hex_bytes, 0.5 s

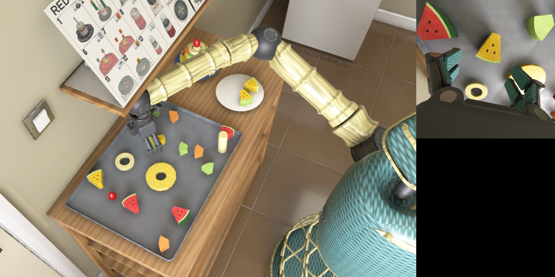R -198 1123 713, 1 100 0, 57 0 -82, 98. Camera 2036, 1 84 54, 100 -1 0

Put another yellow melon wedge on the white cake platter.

7FE7F68E481380F8006B4
